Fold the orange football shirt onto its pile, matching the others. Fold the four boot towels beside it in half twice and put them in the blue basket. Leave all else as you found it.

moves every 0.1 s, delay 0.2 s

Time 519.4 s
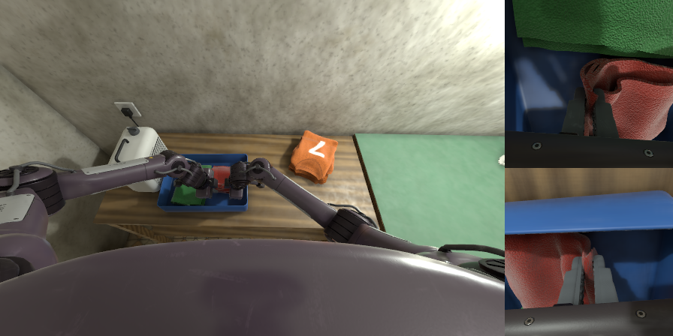C560 R479686329480597515498515401010e557611270 L460686329520597515501484599007e394578281 E500560

R501503495 L499502495
hold
L499500498499500500500
hold
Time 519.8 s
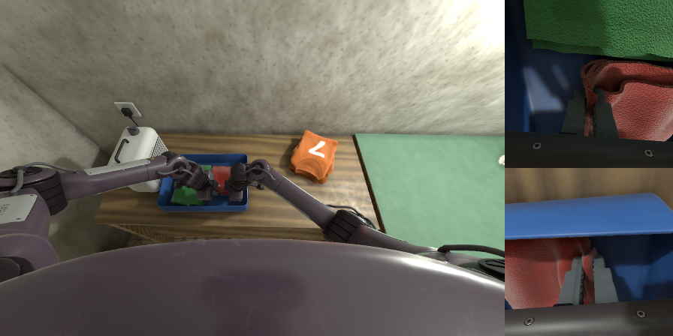C560 R479687327480597513499513401010e556611270 L460687328520597513501486599007e394579281 E500560

hold
hold
R502502498498500500500 L500502497498500501500
R502504497497500500500 L500504496497500501500
R501505497497500500500 L500506496496500500500
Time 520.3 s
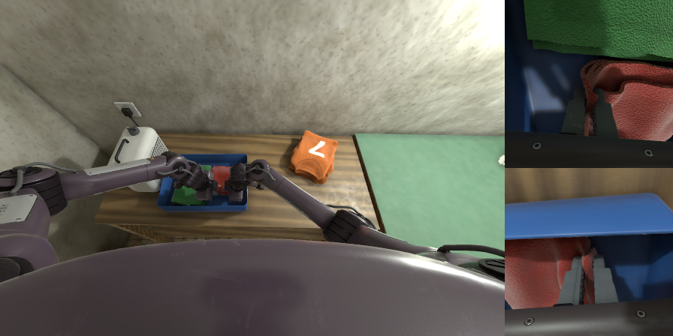C560 R479688327480597511499511401010e556611270 L460688327520597512501488599007e395579281 E500560

R501505497497500501510 L501505496496500500511
R501503496498500500509 L501503496
R501501495499500500519 L500501495498500501521
R501500494498500500500 L500499493
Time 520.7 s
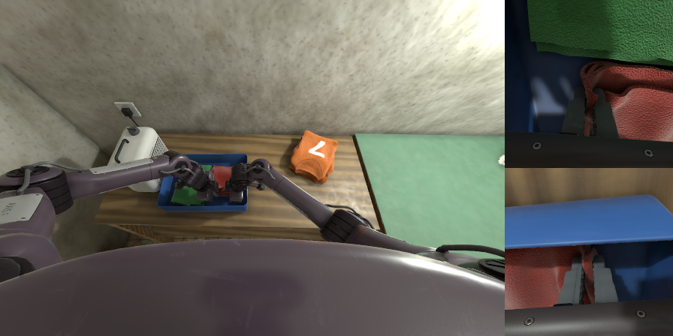C560 R479690326479597509499508400010e555611270 L460690326521598508501491600007e396580282 E500560

R501499494498500500518 L501498494499500500516
R500498493 L501499494498500500500
R500498493499500500500 L501499494
Re501495512 L501499496
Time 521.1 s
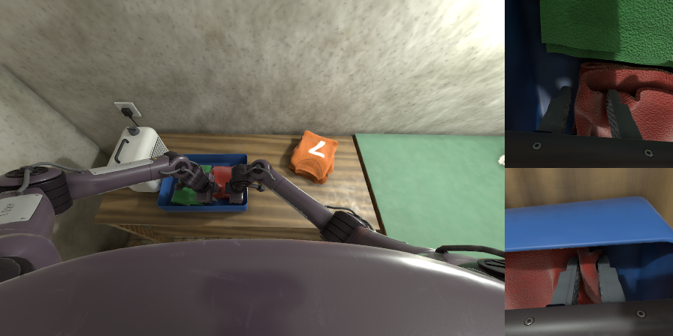C560 R479690323480598506499506400038e555612269 L460690324520598505501494600038e396580282 E500560

Re505489523
R501499500e506486525 L501499499
Re505485525
R501499499e504483525
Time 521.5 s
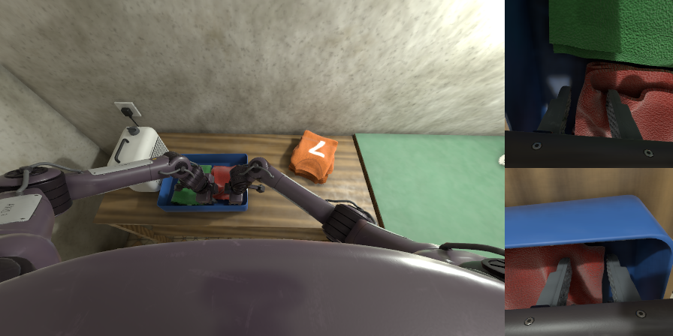C560 R478689323480598506499506400038e557608275 L460689323520598505501495600038e396580282 E500560

Re502482524
Re500481523
Re499481522
Re498480521
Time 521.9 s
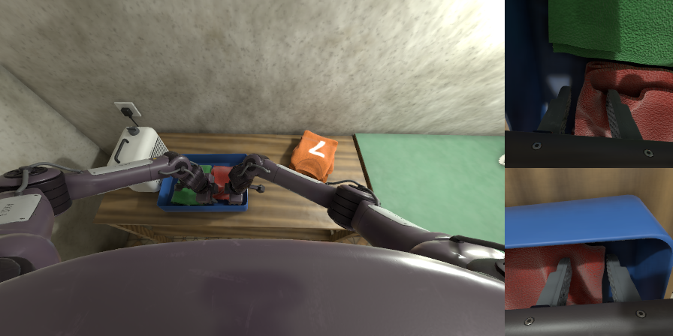C560 R478689323480598506498506400038e559601286 L460689323520598505501495600038e396580282 E500560

Re496479520
Re495479519
Re493478518
Re491478517
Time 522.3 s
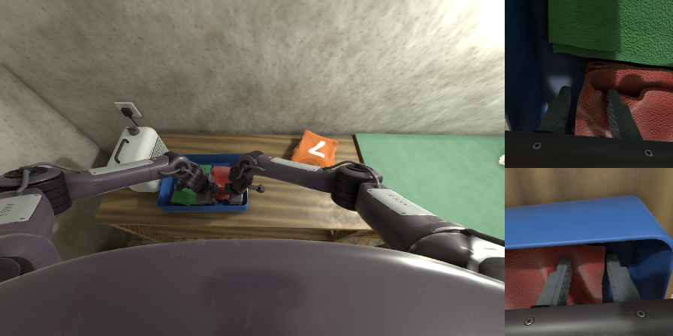C560 R479689323480598506498506400038e558592294 L460689323520598505501495600038e396580281 E500560

Re490477516
R501499498500499500508e490480513 L501499498500500500508
R501499497499499500500e493488507 L501499497
R501497496499500500500 L501498496499500500500
